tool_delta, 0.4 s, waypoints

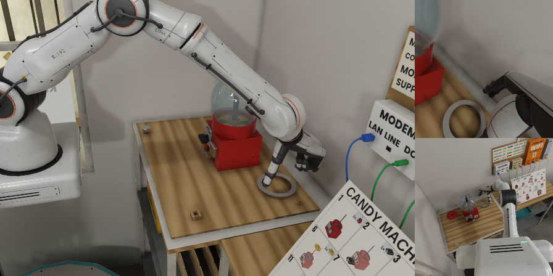R 267 622 877, -8 99 12, 80 -1 61, 136, tips 21 -14 176, 33 147 177, 9 148 178, -14 57 94, -30 55 84. Base. Camera 701, 3 51 86, 100 -5 0

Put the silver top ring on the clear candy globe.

R493501508499500500500t500500500i500500500m500500500r500501499l500500500 B500500500
